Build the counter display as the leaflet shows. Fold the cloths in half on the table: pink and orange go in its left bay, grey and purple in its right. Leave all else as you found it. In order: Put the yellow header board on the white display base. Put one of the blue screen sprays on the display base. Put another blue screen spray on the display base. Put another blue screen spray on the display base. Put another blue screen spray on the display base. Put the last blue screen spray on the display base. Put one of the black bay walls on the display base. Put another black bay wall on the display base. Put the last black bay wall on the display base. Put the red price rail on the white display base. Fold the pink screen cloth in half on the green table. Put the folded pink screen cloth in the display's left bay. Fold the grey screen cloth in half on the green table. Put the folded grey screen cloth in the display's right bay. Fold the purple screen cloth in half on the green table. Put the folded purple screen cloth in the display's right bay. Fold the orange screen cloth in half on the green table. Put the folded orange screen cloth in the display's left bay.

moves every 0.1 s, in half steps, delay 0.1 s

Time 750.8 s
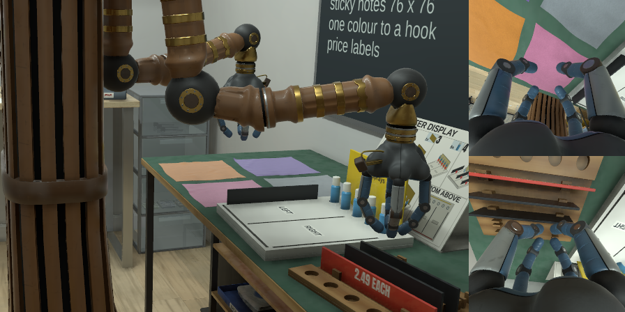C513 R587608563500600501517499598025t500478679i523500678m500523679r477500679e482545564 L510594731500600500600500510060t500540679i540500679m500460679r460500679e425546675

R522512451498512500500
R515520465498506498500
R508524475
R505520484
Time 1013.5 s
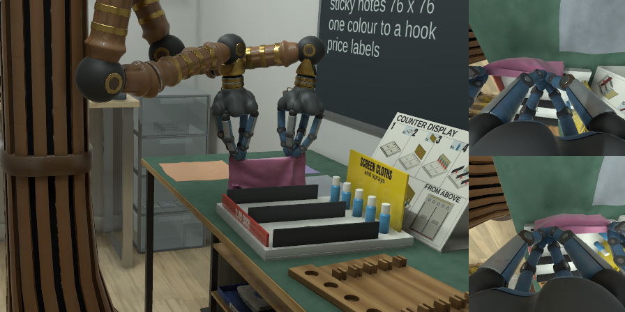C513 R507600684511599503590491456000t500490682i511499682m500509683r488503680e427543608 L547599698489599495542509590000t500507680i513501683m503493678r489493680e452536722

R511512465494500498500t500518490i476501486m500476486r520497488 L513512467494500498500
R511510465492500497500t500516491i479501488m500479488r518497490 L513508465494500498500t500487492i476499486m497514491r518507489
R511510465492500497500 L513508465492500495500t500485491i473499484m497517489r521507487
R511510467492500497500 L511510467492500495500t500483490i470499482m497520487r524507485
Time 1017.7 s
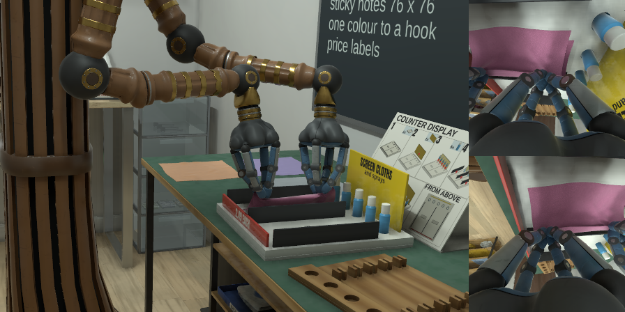C513 R523612643520596480588473461000t500490682i511500682m501509683r488504680e419541603 L562612657498596471544527586000t500507680i513502683m503493678r489493680e466528711

R498436496516500507500 L500436494517500507500t500478485i463498475m497526482r530507479
R498438496516500507500t500519489i475501485m499474485r521496487 L500436496519500507500t500477485i462498474m497527481r531507478
R500446496516500507500t500521488i472501483m499471483r524496485 L500442496519500507500
R500454496516500507500t500523486i469500480m499468480r527496482 L500450496516502507500t500477485
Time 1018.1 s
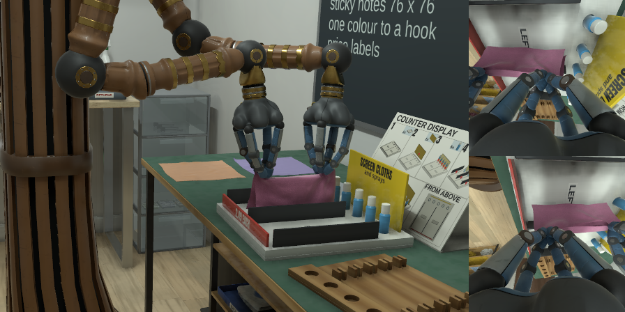C513 R523599642516598493589482458000t500491681i510500682m501509683r488504680e417540603 L562599656493598484543517589000t500507680i512502683m503493678r490493679e470525708

R500462496514500505500t500521487i471500482m499470482r525496484 L500462496514502505500
R500470496510500505500t500519489i474500484m499473484r522496486 L498470498512500505500
R498478500508500505500t500517491i477500487m499476487r519496489 L498478498510500505500
R498486500t500515491i480500488m499479488r517496490 L498484498506500502500
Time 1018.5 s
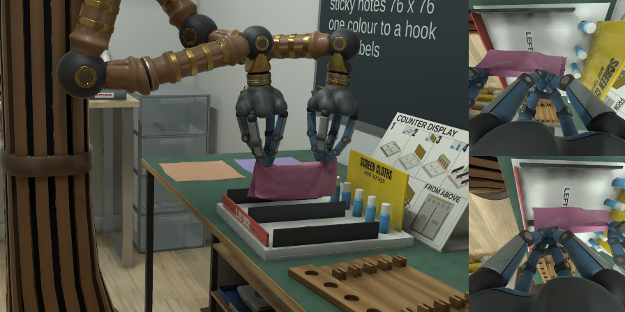C513 R523591641512599502590490457000t500491681i510500682m501509683r488504680e418541604 L563591656489599494543510590000t500507680i512502683m503493678r490493679e475521705

R498494500502502500500 Lt500479487i465498477m497524483r528507481
L496496502t500485491i474498484m497516490r520507488
R496498500 Lt500488493i478498488m497512493r516507491
hold
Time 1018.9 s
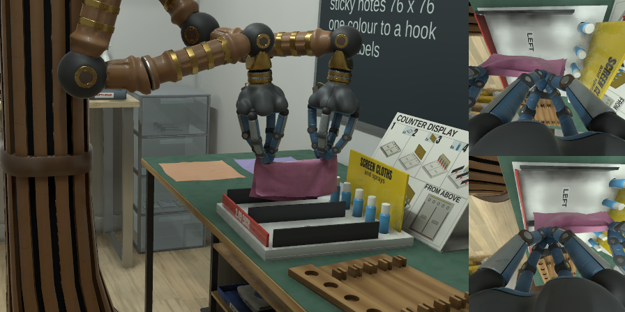C513 R523590641512599504589491456000t500490681i511499682m501509683r488504680e418541605 L563590655489599496543509590000t500507680i513502683m503493678r489493680e477519704

hold
hold
R498498502
hold
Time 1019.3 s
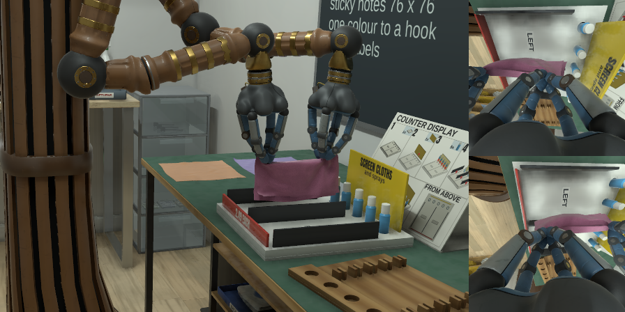C513 R523590641512599504589491456000t500490681i511499682m501509683r488504680e418541605 L563590655489599496543509590000t500507680i513502683m503493678r489493680e477519704

B500494500
L498498502 B500482500
B500470500
Rm499479489 B500462500
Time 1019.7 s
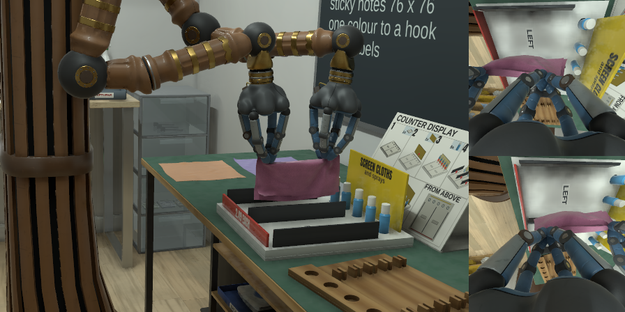C513 R524590638512599503589490456000t500490681i511499682m501509683r488504680e419541602 L564590652489599495543509590000t500507680i513502683m503493678r489493680e478519701

B500460500
B500465500
B500476500
B500490500
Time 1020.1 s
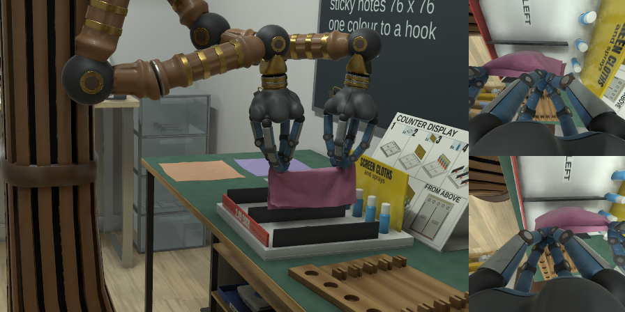C513 R531590620512599504589492456000t500490681i511499682m501509683r488504680e425541586 L571590634488599496543508590000t500507680i513502683m503493678r489493680e484519685

hold
hold
hold
hold
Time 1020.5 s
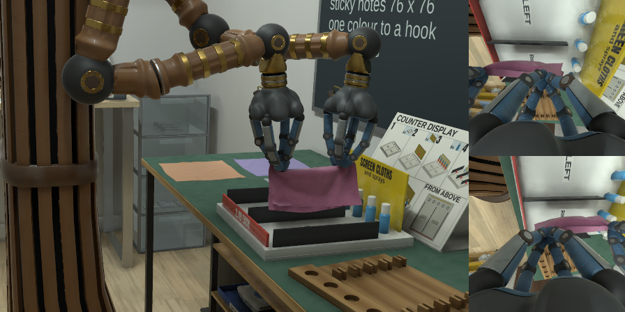C513 R531590622512599504590491457000t500490681i511499682m501509683r488504680e426541584 L570590636489599495542509590000t500507680i513502683m503493678r489493680e484520684

hold
hold
hold
hold
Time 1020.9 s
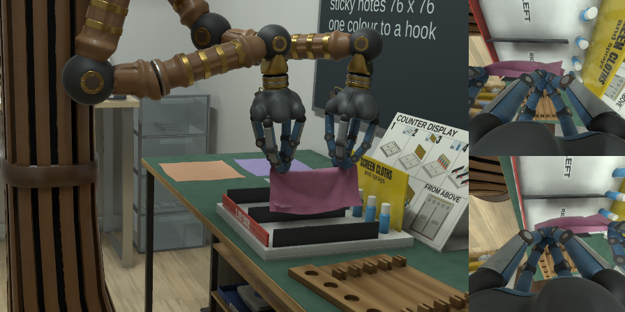C513 R531590620512599504589491456000t500490681i511499682m501509683r488504680e426541584 L571590634488599496543509590000t500507680i513502683m503493678r489493680e485519683

hold
hold
hold
L498498498
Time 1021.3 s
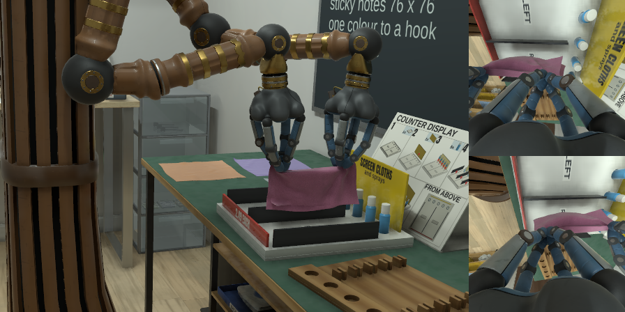C513 R531590621512599504590491456000t500490681i511499682m501509683r488504680e426541584 L571590635489599495543509590000t500507680i513502683m503493678r489493680e485519683

hold
hold
hold
hold
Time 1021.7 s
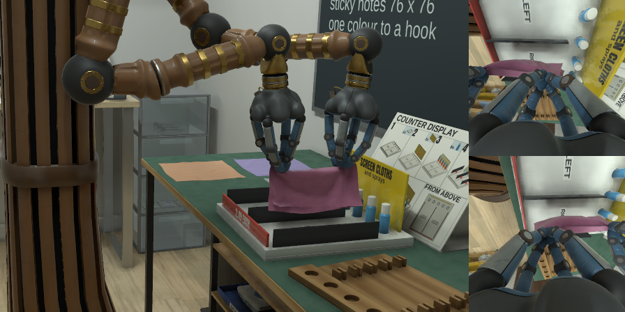C513 R531590620512599504589491456000t500490681i511499682m501509683r488504680e426541584 L571590634489599496543509590000t500507680i513502683m503493678r489493680e485519683

hold
hold
hold
hold
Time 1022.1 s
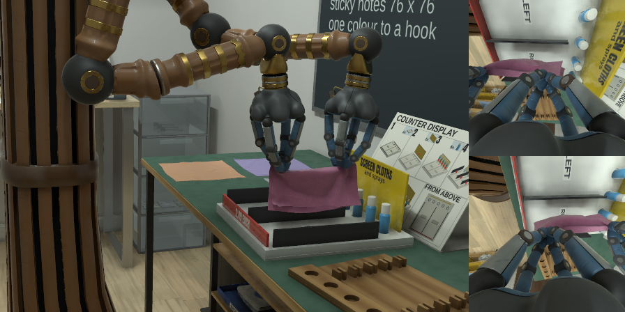C513 R531590620512599504590491456000t500490681i511499682m501509683r488504680e426541584 L571590634489599496543509590000t500507680i513502683m503493678r489493680e485519683

hold
hold
hold
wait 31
R498502500 L498502502
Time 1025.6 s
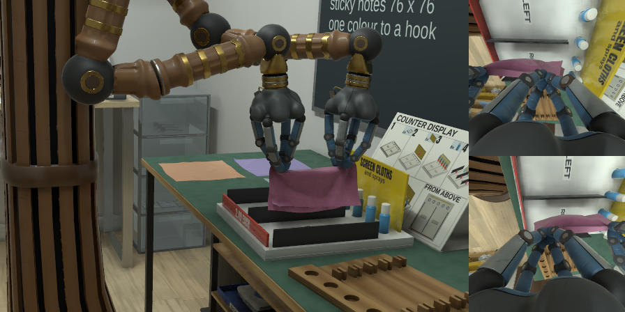C513 R531590620512599504590491456000t500490681i511499682m501509683r488504680e426541584 L571590634489599496543509590000t500507680i513502683m503493678r489493680e485519683

R498508500 L498508502
R496514502 L496514502
R496518504 L496518504
R493522508t500517491i477501487m499477487r519496489 L496522506
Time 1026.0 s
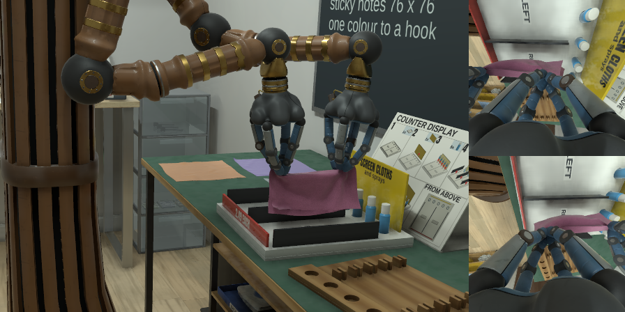C513 R531593620512599504589491456000t500491681i511499682m501509683r488504680e426540584 L570593634488599496543509590000t500507680i513502683m503493678r489493680e485519683

R493526510 L493526510
R491528515t500519490i474501485m499474485r521496487 L491528517
R488528523502500500500t500520488i471500482m499470482r524496485 L488528525502500500500
R486522531506500502500t500522486i468500479m499467479r527495482 L486520531506500500500
